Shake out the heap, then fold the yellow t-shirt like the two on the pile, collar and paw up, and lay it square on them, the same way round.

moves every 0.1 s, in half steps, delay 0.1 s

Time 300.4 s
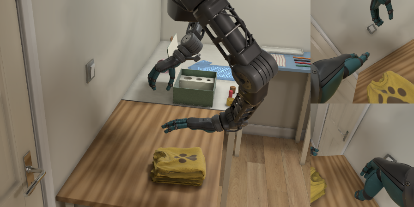C525 R507661634484599494407483469050t515515625i521579625m504579625r487580622e558566717 L529692576453588506588547488030t563400576i527361602m504350605r483362604e570593510

Lt493496499i500495495r500493494
R500502500 L500504500t496498500r500495495
R500512500e500512500 L500514500e500512500
R500526500e500528500 L500526500r500499498e500528500
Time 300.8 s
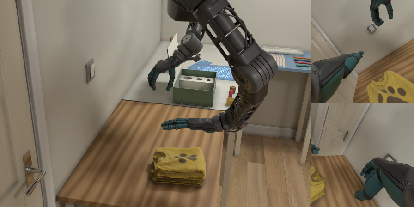C525 R507661634484599494407483469050t515515625i521579625m504579625r487580622e558566717 L529692576453588506588547488029t556396575i527357597m504347602r483356599e570593510

R500542500e500542500 L500540500r500498497e500542500
R500550500e502548497 L500552500e498548503
R500558500e503554495 L500558500t501500500e495552509
R500552500e502550497 L500554500e497548505
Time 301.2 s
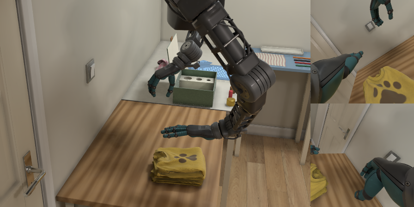C525 R507672635484599494407483468050t515515625i521579625m504579625r487580622e559577716 L529703576453588506587547488029t556396575i527356597m504347602r483357601e569603511

R500546500e500546500 L500546500t501500500r499497497e500544500
R500542500e499544502 L500542500t497499500e501544498
R500542500e499544502 L500542500r499497497e501544498
R500544500e500546500 L500544500t501500500r500498497e500544500
